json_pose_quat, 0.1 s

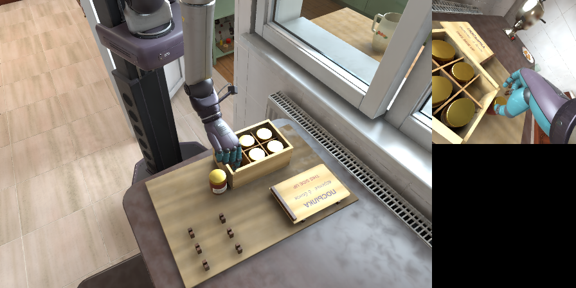R 450 -94 130, 7 -13 -99, 98 -15 9, 31, tips 15 15 124, 15 78 126, 6 43 74, -10 40 66, -22 39 59. Base. Camera 792 -482 817, -46 46 -76, 74 68 -4
{"arm": {"position": [0.450, -0.094, 0.130], "rotation": [0.072, 0.759, 0.647, -0.016], "gripper": 0.031, "thumb": [0.015, 0.015, 0.124], "index": [0.015, 0.078, 0.126], "middle": [0.006, 0.043, 0.074], "ring": [-0.010, 0.040, 0.066], "little": [-0.022, 0.039, 0.059]}, "base": [0.000, 0.000, 0.000]}

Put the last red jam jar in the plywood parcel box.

{"arm": {"position": [0.446, -0.113, 0.129], "rotation": [0.092, 0.697, 0.709, -0.053], "index": [0.015, 0.079, 0.126], "little": [-0.021, 0.039, 0.059]}}
